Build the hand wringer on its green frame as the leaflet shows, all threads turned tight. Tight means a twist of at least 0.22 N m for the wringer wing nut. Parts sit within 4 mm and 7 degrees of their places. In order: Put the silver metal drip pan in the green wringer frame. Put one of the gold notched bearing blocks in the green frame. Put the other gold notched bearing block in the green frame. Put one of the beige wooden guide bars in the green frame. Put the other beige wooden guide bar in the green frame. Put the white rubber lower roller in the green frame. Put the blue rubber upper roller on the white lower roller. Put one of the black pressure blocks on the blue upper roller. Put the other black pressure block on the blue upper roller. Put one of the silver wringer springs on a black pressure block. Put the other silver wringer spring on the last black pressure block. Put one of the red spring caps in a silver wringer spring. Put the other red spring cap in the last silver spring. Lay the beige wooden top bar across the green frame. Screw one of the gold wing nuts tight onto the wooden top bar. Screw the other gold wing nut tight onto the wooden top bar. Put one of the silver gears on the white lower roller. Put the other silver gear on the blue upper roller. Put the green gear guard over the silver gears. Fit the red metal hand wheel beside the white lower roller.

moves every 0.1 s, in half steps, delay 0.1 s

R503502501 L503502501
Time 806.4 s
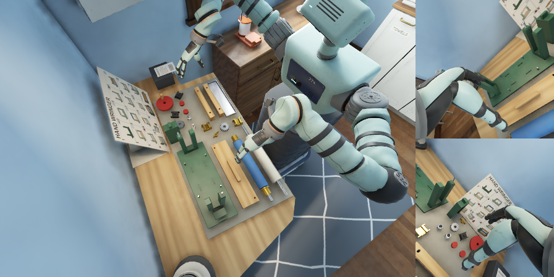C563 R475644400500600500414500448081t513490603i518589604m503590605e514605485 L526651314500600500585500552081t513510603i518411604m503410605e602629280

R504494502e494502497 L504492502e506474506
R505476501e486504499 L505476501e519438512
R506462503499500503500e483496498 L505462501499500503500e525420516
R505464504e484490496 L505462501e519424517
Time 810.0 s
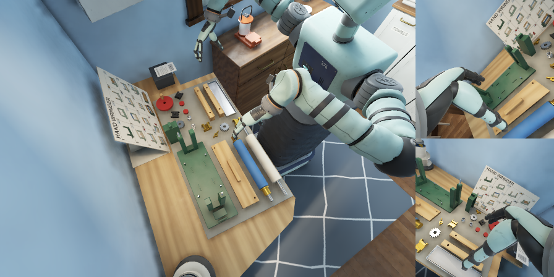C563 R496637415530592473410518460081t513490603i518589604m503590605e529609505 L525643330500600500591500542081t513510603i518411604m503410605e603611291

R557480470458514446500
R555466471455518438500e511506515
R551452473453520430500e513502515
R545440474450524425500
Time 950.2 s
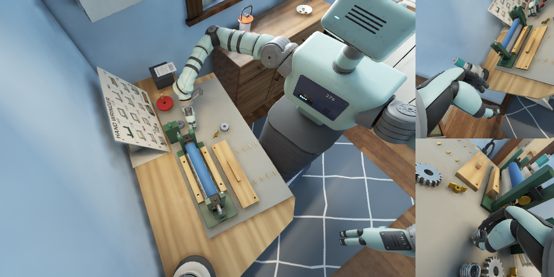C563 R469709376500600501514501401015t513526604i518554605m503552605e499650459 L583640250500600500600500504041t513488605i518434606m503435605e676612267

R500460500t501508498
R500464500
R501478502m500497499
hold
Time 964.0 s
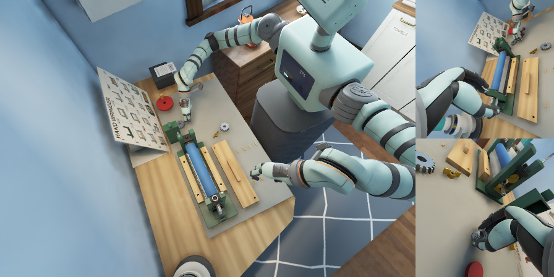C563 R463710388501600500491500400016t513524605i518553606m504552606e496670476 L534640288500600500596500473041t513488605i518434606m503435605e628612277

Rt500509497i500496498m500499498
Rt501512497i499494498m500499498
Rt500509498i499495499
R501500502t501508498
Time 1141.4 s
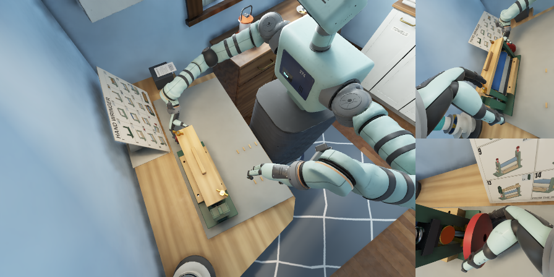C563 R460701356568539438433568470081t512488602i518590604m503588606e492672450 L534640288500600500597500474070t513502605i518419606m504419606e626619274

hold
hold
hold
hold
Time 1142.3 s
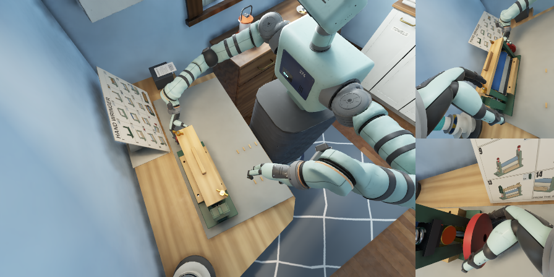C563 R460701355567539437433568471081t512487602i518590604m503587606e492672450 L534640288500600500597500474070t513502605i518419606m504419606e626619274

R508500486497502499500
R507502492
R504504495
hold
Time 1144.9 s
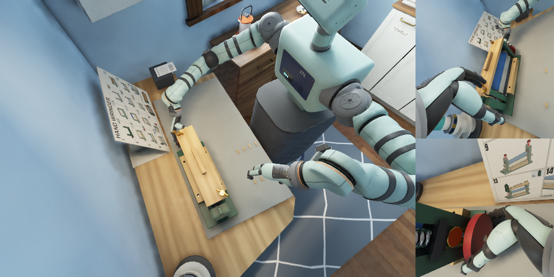C563 R462701352567538436433568470081t512484601i518592602m503590605e493673448 L534640288500600501597500474070t513502605i518419606m504419606e626619274

Rt501497498i500505498m501505497
Ri500501500m501502499
R495498507t500502501
R481490523
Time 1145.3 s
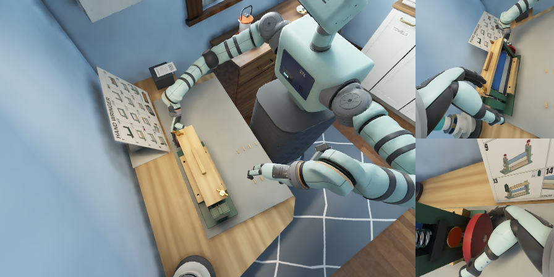C563 R462701352567538436433568470081t513480598i518599599m503597601e493673448 L534640288500600501597501474070t513502605i518419606m504419606e626619274

R472480536499498503500
R477470545500494509500t500501500
R489464550504488516500
R503458554506482522500
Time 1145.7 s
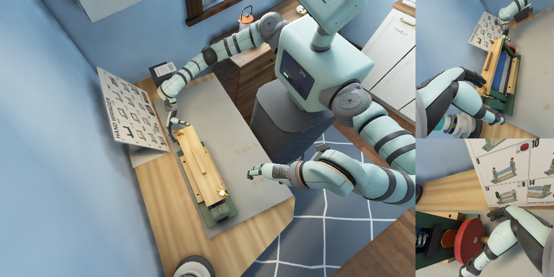C563 R457697359567540438432566469081t513481599i518597600m504597601e491670452 L534640288500600501597501474070t513502605i518419606m504419606e626619274

R510454554505478525500
R512454553506476527500
R512454553506476527500
R513454555506476527500
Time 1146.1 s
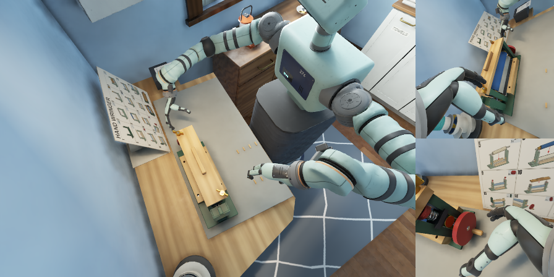C563 R458687371566555450425554461081t513482599i518597600m504597601e490664462 L534640288500600501597501474070t513502605i518419606m504419606e626619274

R513454555506476527500
R513454555506476527500
R515454554506474527500
R516454556506474527500
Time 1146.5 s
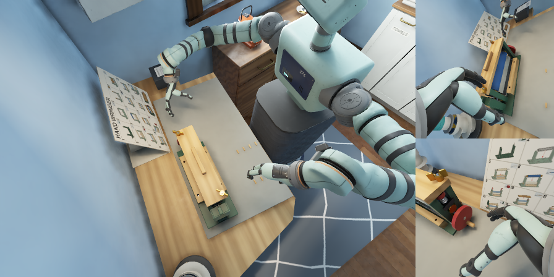C563 R460677383560571464423540449081t513482599i518597600m504597601e490658472 L534640288500600501597501474070t513502605i518419606m504419606e626619274

R514454557506476527500
R513454555506476527500
R515454554506476527500
R515454554506476527500
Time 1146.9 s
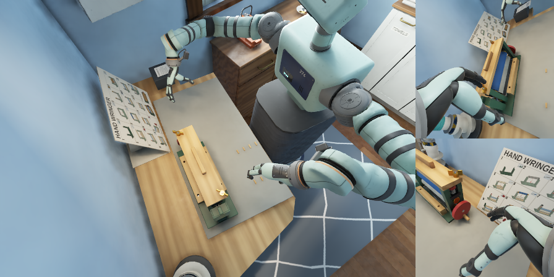C563 R462667395549584477427526437081t513482599i518597600m504597601e492651482 L534640288500600501597501474070t513502605i518419606m504419606e626619274

R515454554506476527500e513476532
R516456556506476527500e515474531
R516456556506476527500
R517456555506476527500
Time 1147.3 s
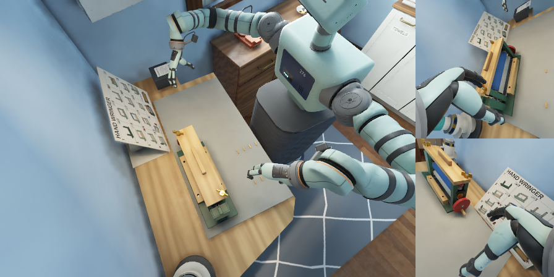C563 R464657408533594488435513425081t513482599i518597600m504597601e496646490 L534640288500600501597500474070t513502605i518419606m504419606e626619274

R516456556506476527500
R515456554506478527500
R515458554505478525500
R515462551507478524500
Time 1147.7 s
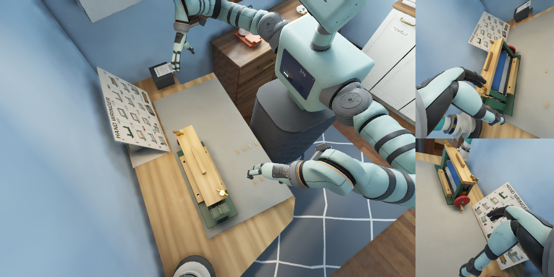C563 R467647420513599496447504415081t513482599i518597600m504597601e501639499 L534640288500600501597500474070t513502605i518419606m504419606e626619274

R512470541506482519500
R507484521
R504496507501498502500
R501502502
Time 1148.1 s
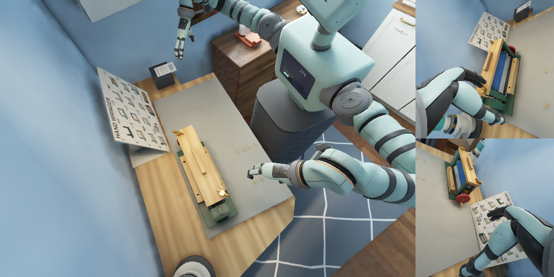C563 R469640428500600500458500409081t513482599i518597600m504597601e506636505 L534640288500600500597501474070t513502605i518419606m504419606e626619274

hold
hold
hold
hold
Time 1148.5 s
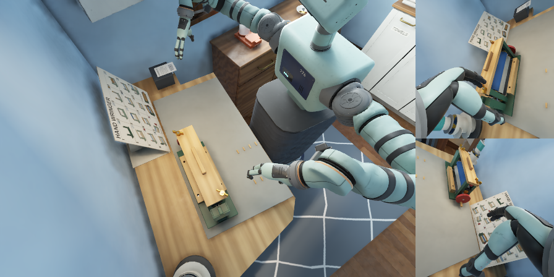C563 R468640428500600501458501409081t513482599i518597600m504597601e506636505 L534640288500600500597500474070t513502605i518419606m504419606e626619274

hold
hold
hold
hold
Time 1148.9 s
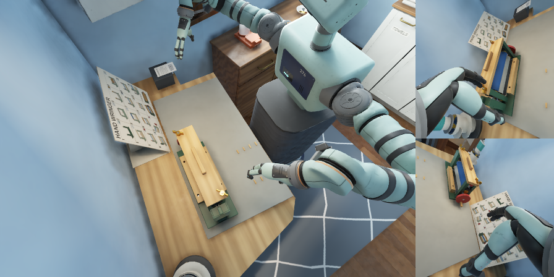C563 R468640428500600501458501409081t513482599i518597600m504597601e506636505 L534640288500600500597500474070t513502605i518419606m504419606e626619274

hold
hold
hold
hold
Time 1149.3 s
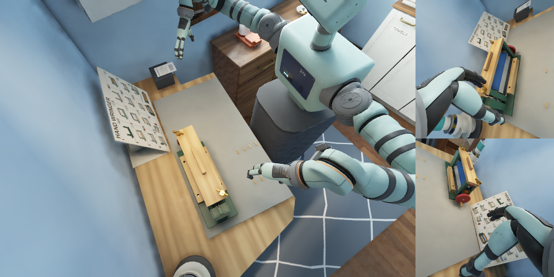C563 R468640428500600501458501409081t513482599i518597600m504597601e506636505 L534640288500600500597500474070t513502605i518419606m504419606e626619274

done
